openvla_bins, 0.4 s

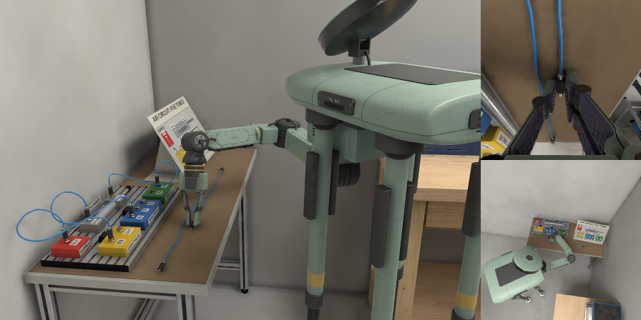R -151 188 1391, -3 100 -1, 99 2 -14, 13. Base. Camera 1462, -2 -94 -33

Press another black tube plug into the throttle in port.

126 106 122 137 117 132 0 128 128 128
